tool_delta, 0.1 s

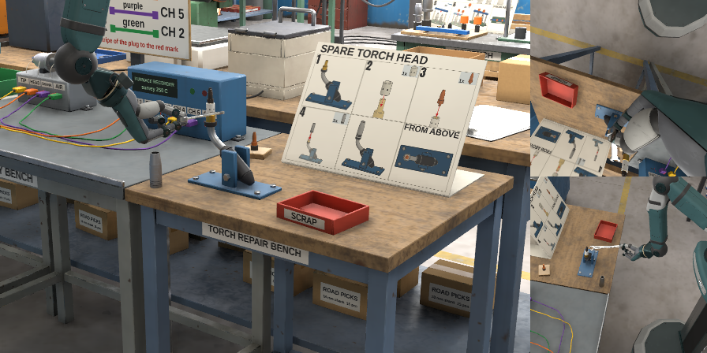R -159 406 1627, 88 8 47, -12 99 7, 0, tips 13 37 123, 18 46 124, 6 45 63. Base. Camera 582, 0 30 95, 100 -1 0

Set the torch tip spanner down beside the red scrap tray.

R502502501501501500500t508529487i506471481m500500500 B500500500
